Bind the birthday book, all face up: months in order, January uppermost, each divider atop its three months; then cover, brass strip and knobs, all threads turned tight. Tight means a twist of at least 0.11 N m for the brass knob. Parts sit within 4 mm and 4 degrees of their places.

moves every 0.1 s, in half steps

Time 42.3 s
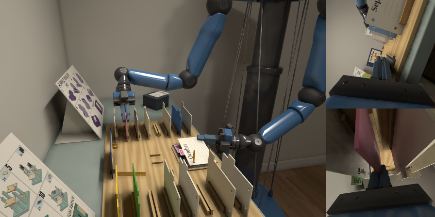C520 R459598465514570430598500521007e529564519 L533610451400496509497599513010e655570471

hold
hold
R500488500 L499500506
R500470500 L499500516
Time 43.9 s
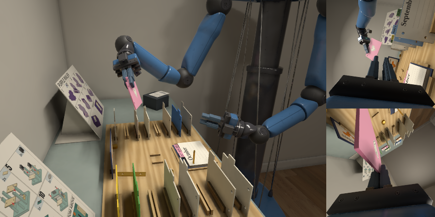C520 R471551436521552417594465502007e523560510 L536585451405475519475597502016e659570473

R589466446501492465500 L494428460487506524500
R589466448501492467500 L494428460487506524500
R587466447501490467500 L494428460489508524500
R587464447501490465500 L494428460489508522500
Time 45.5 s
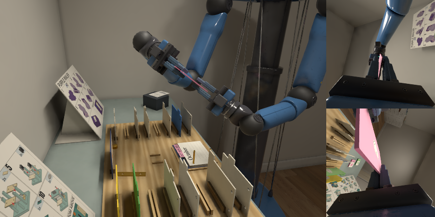C520 R513534410557532424559420511007e530560498 L525546436423448537441580489016e637567459

hold
L500500500500500500484
hold
L500500500
hold
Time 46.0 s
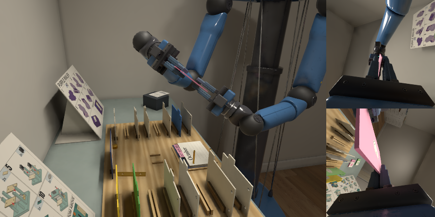C520 R513534410557531424559420511007e530560498 L525546436423448537441580489011e637567459

hold
hold
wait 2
R500500500500500500522
hold
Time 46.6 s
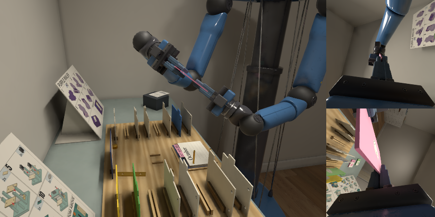C520 R513534410557532424559420511007e530560498 L525547436423449537441580489002e637567459

hold
hold
hold
hold
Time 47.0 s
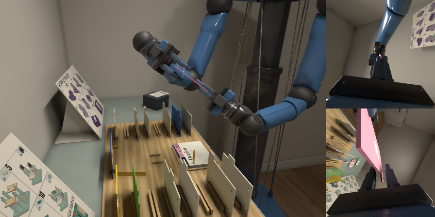C520 R513534410557532424559420511029e530560498 L525546436423448537441580489002e637567459

R491492504 L508504500
R476482509 L521514498
R468482518501502506500 L529526500500500498500
R471492531501502513500 L530534502503498495500
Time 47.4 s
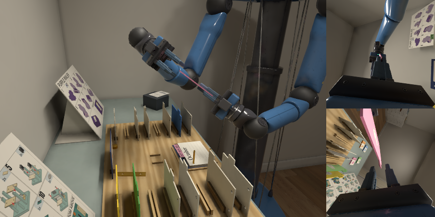C520 R508531413555534423562422510029e527559497 L530551436422449537442581489002e639568460

R479508539502502521500 L525538507506496491500
R492524547501504531500 L515542516510494484500
R499534551503504535500 L506546520511494480500
R503536552505504536500 L504546521511492478500
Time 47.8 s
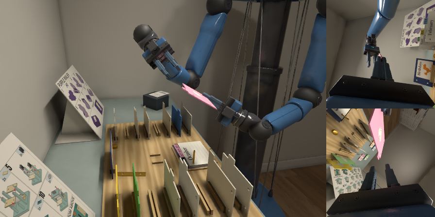C520 R506537423544546423578438507029e529561502 L533560439415457530454588493002e647569465

R501536551505506536500 L502548521513492476500
R499536551505506536500 L500548520513492476500
R499536551505504536500 L500548518513492476500
R499536551505504536500 L502550521513492476500
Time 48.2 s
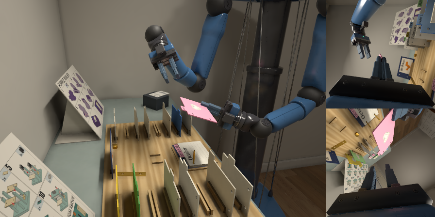C520 R506545435526558423592462502029e538566509 L533571444406471520471596500002e654570471

R501536551505504536500 L504550521511492476500
R501534551505504536500 L504548521511492476500
R508540549507500532500 L504548521511492476500
R521550543513496525500 L504550521513492478500
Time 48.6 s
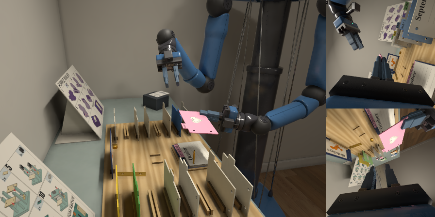C520 R507553446509566426599486500029e550569518 L534582448402487512488599508002e661570474

R535562536521492519500 L502548517510494482500
R547572531528488514500 L501550513507496485500
R553576528530486511500 L501546506504498491500
R557576529533484509500 L500540502
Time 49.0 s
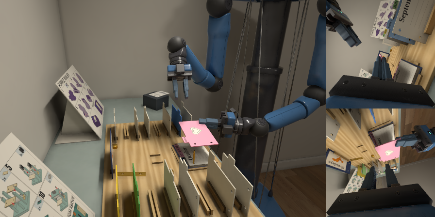C520 R517569453507581442600496507029e562570525 L534593451401496509497599513002e663569474

R557576531533484509500 L498526500
R555576530533484509500 L500512500
R551570527529486508500
R544558524525488507500
